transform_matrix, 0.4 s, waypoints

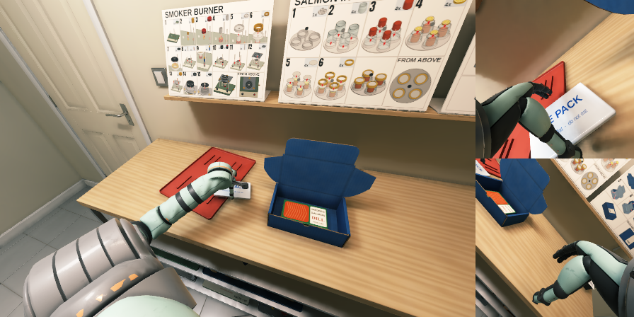R 442 -248 220, 6 4 -100, 88 48 7, 70, tips 13 -2 104, 18 80 106, 4 80 105. L 431 439 38, 11 2 -99, -77 -63 -10, 81, tips 13 18 99, 18 -97 99, 3 -98 101. Base. Head 43 34. Camera 99 61 570, 55 57 -61, 69 -73 -6
right matrix: -0.478 0.876 0.062 0.442 0.878 0.477 0.039 -0.248 0.005 0.073 -0.997 0.220; gripper: 0.070; thumb: 0.013 -0.002 0.104; index: 0.018 0.080 0.106; middle: 0.004 0.080 0.105
left matrix: 0.632 -0.767 0.109 0.431 -0.773 -0.634 0.019 0.439 0.054 -0.096 -0.994 0.038; gripper: 0.081; thumb: 0.013 0.018 0.099; index: 0.018 -0.097 0.099; middle: 0.003 -0.098 0.101
base: 0.000 0.000 0.000
head: 0.758 0.600

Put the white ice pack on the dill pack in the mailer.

right matrix: -0.478 0.876 0.062 0.442 0.878 0.477 0.039 -0.247 0.005 0.074 -0.997 0.220; index: 0.017 0.081 0.106; middle: 0.004 0.081 0.105
left matrix: 0.632 -0.767 0.110 0.430 -0.773 -0.634 0.019 0.441 0.055 -0.096 -0.994 0.025; thumb: 0.013 0.018 0.098
